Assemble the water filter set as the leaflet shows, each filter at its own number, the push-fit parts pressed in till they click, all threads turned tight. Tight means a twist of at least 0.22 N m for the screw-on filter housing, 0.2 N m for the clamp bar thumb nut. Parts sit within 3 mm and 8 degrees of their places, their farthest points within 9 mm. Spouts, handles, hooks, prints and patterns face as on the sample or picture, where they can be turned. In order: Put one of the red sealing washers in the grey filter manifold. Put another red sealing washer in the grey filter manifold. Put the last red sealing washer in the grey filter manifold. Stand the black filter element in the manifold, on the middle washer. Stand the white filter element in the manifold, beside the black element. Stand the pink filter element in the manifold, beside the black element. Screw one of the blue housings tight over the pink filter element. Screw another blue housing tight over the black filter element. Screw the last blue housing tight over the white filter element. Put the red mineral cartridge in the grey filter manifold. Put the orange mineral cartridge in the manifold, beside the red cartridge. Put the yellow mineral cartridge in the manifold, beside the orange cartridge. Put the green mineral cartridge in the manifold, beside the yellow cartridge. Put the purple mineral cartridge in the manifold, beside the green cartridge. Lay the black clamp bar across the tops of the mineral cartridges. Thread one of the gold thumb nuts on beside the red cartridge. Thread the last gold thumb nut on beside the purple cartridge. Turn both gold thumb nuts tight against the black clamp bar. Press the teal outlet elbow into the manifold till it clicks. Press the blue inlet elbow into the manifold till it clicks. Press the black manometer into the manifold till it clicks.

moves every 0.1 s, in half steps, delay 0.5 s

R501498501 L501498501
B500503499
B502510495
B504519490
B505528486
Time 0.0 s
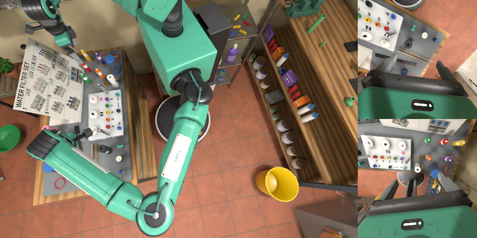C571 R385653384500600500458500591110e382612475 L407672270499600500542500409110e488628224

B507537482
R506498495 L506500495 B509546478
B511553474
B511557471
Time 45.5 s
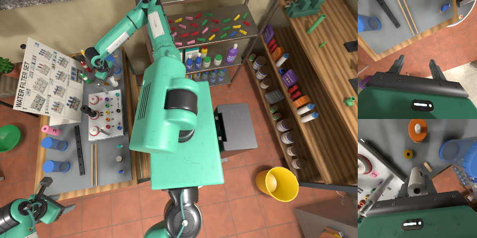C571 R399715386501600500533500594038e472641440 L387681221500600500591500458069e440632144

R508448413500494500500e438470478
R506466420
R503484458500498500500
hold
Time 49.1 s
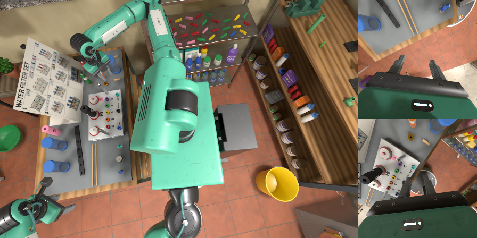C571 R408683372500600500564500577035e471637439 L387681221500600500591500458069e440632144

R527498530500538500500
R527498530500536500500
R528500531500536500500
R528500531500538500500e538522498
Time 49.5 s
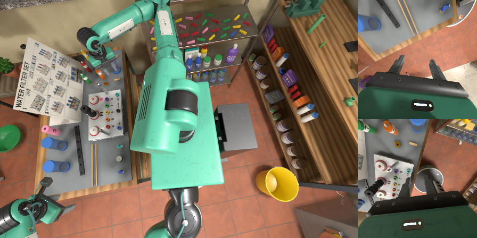C571 R414683379501600500583500556035e482640441 L387681221500600500591500458069e440632144

R527500530500536500500
R524500527500532500500
R520502522500528500500
R515502514501518501500
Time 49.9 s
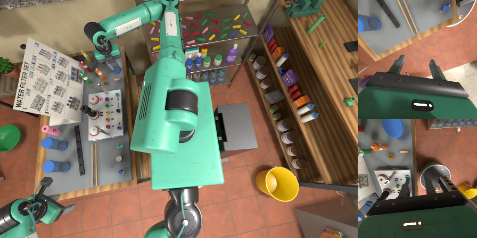C571 R420683386500600500595500530035e492644442 L387681221500600500591500458069e440632144

R509502508501510501500
hold
R503498500500502500500
hold
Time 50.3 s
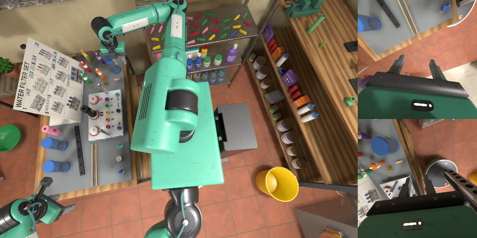C571 R425684393500600499600500504035e501648442 L387681221500600500591500458069e440632144

hold
R493496483500494500500 L503498497500494500495
R481492463500488500500 L503498497500488500500
R467490441500482500500 L500500497500482500500
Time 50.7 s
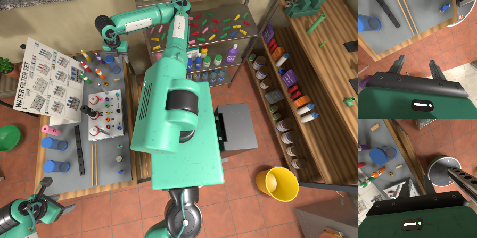C571 R427684395499600500600501494035e504649442 L387681221500600500591500458069e440632144

R454488423500476500500 L501500499500474500500
R446490412500472500500 L501500499500468500500
R441492406500470500500 L503498497500466500500
R442494404500468500500 L503498497500464500500
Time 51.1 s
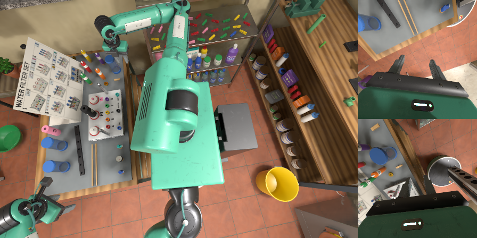C571 R426684394499600500600501495035e503649442 L387680221500600500591500459064e440632144

R443494406499468501500e381454462 L504498499500464500500
R443494406499470501500 L504498499500464500500
R443494409499470501500 L504498499501462501500
R453500419499474501500 L501498499501464501500
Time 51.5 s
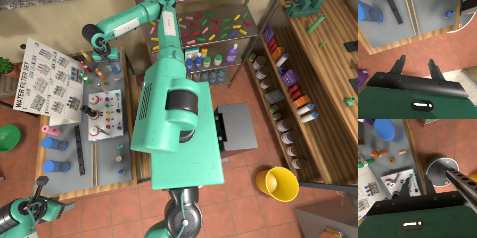C571 R416682380500600500599500512035e483641442 L387681221500600500597500477064e440632144

R460500434499478501500 L501498499500468500500
R473500454500484500500 L503498500500476500500
R487502474500492500500 L503498500499484501500
R495500488
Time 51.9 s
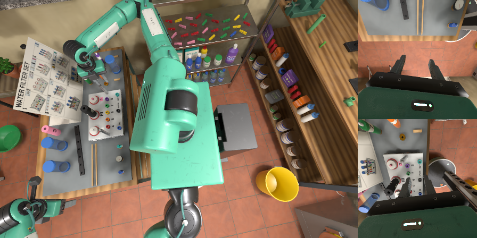C571 R403681360500600500594500535035e457631434 L387681221500600500600500504064e440632144

L504498502500498500500
L503498500
hold
hold
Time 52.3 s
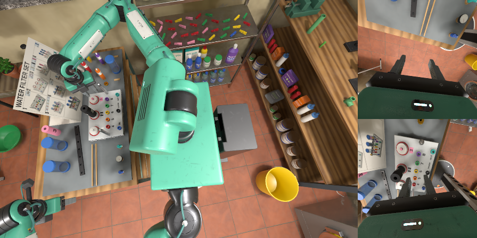C571 R393682345501600500587499550035e441628425 L387681221500600501596500527064e440632144

hold
B499500497
B498499489
B495497478
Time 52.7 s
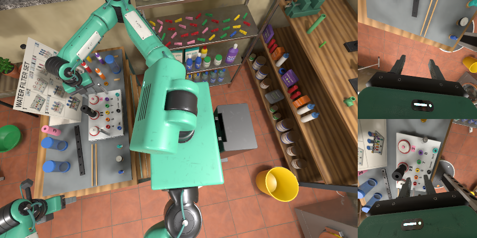C571 R392682344500600500586500551035e439627423 L387681221500600500595500531064e440632144

B493496467
B490495456
B488494446
B486493438
B485493432
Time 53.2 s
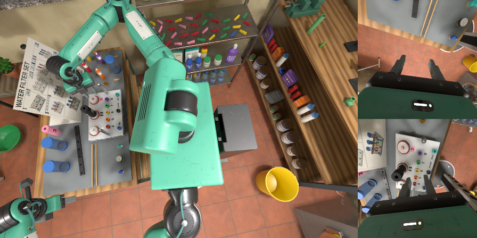C571 R394682345500600500587500550035e441628425 L387681223500600500596500530064e438632145

B483492427
B482492424
B482492421
B483492422
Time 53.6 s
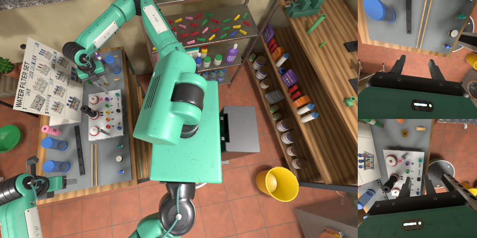C571 R407682363500600500592500538035e465627436 L384681243500600500599500517064e426632159

B483492424
B484492428
B485493435
B487494442
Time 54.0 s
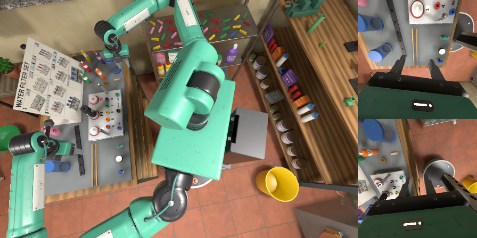C571 R438682393500600500599500514035e518628449 L387681281500600500600500492064e404632193

B489495450
B491496461
B493497471
B497498483
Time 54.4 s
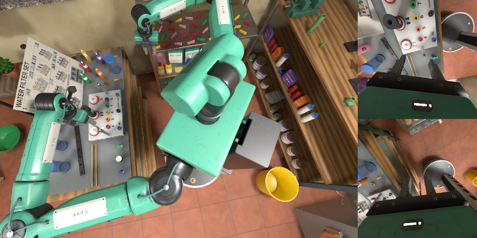C571 R472682412500600500600500492035e561628449 L397680314500600500595500470064e395632224

B499499492
B500499494
B501497488
B502495479
